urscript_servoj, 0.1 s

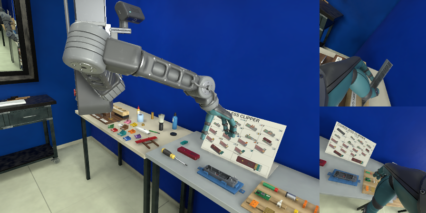R joints 37 126 -49 124 106 -34 8, 392 -509 1217, 0 0 -100, 100 0 0, 96, tips 15 -12 123, 21 106 124, 4 106 125, -13 107 122. L joints -22 37 68 55 81 -22 38, 185 960 1015, 91 29 -30, 35 -91 20, 11, tips 15 -28 124, 15 -65 125, 6 -45 64, -10 -42 57. Torso joints 498. Base. Camera -79 -1050 1534, 38 88 -30, 92 -39 3
servoj([0.6543, 2.1983, -0.8612, 2.1623, 1.8436, -0.5873, 0.1461]) # right
rq_move(0) # right
set_thumb([0.015, -0.012, 0.123]) # right
set_index([0.021, 0.106, 0.124]) # right
set_middle([0.004, 0.106, 0.125]) # right
set_ring([-0.013, 0.107, 0.122]) # right
servoj([-0.3910, 0.6508, 1.1886, 0.9628, 1.4068, -0.3817, 0.6702]) # left
rq_move(224) # left
set_thumb([0.015, -0.028, 0.124]) # left
set_index([0.015, -0.065, 0.125]) # left
set_middle([0.006, -0.045, 0.064]) # left
set_ring([-0.010, -0.042, 0.057]) # left
set_torso([0.498])
set_base([0.000, 0.000, 0.0000])

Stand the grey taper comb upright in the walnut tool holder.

servoj([-0.4212, 0.6575, 1.1464, 0.9957, 1.2803, -0.3551, 0.8021]) # left
rq_move(255) # left
set_thumb([0.016, -0.036, 0.122]) # left
set_index([0.016, -0.057, 0.123]) # left
set_ring([-0.010, -0.041, 0.057]) # left
set_base([0.000, 0.000, 0.0001])
